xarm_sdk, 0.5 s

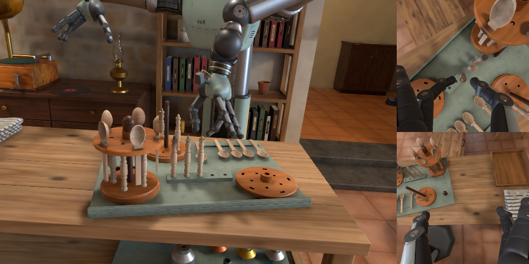R 522 -301 355, 52 25 -81, 42 -91 -1, 126, tips 0 -76 145, 23 103 129, 0 74 147, -23 103 129. L 647 189 167, 38 -8 -92, -26 -97 -2, 27, tips 0 23 145, 23 -103 129, 0 -21 147, -23 -101 131. Base. Camera 1376 484 451, -86 -36 -35, -41 91 6
right.set_servo_cartesian([521.9, -301.2, 355.0, -179.1, -35.4, 24.1])
right.set_gripper_position(850)
right.move_thumb(0.0, -75.5, 145.0)
right.move_index(23.0, 102.5, 129.2)
right.move_middle(0.0, 73.6, 146.7)
right.move_ring(-23.0, 102.5, 129.2)
left.set_servo_cartesian([647.0, 189.5, 166.9, -178.6, -22.5, -15.4])
left.set_gripper_position(182)
left.move_thumb(0.0, 23.3, 145.0)
left.move_index(23.0, -102.7, 129.2)
left.move_middle(0.0, -21.4, 146.8)
left.move_ring(-23.0, -100.6, 131.0)
base.move(0.0, 0.0, 0.0)

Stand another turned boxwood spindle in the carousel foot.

right.set_servo_cartesian([522.4, -301.5, 354.7, -179.1, -35.4, 24.1])
right.move_thumb(0.0, -75.3, 145.1)
right.move_index(23.0, 102.2, 129.4)
right.move_ring(-23.0, 102.2, 129.4)
left.set_servo_cartesian([646.7, 188.5, 131.9, -178.6, -22.5, -15.4])
left.set_gripper_position(183)
left.move_thumb(0.0, 23.5, 145.0)
left.move_index(23.0, -102.7, 129.3)
left.move_middle(0.0, -21.3, 146.8)
left.move_ring(-23.0, -103.8, 127.8)
